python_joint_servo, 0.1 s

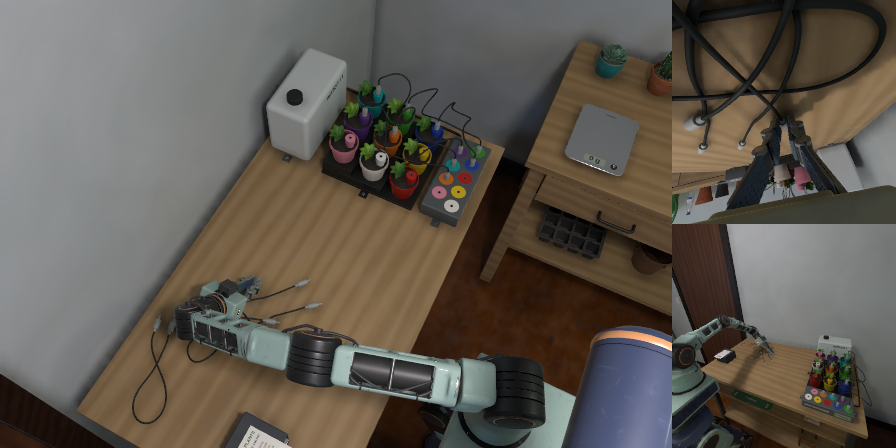R joints -21 82 -26 49 -19 66 -63, 668 -87 24, -3 -71 -70, 100 -5 1, 12. Torso joints 399. Base. Camera 179 416 1511, 22 -44 -87, -89 -46 0
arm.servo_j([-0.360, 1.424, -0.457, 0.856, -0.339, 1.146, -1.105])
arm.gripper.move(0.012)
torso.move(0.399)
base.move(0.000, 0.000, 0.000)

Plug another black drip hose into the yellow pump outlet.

arm.servo_j([-0.374, 1.351, -0.460, 0.960, -0.340, 1.081, -1.091])
arm.gripper.move(0.000)
